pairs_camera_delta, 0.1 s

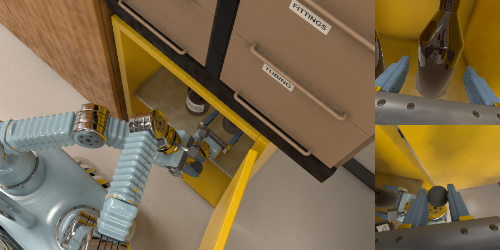R 23 113 1265, 53 50 69, -36 86 -35, 35. L 133 -4 1523, 66 -60 46, 73 65 -21, 94. Camera 1509, 6 -36 -93

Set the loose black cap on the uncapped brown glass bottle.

R: position x=+0 y=+0 z=+0 grip=-35 | L: position x=+26 y=-23 z=+17 rotation rx=+0.0 ry=+0.2 rz=+0.2
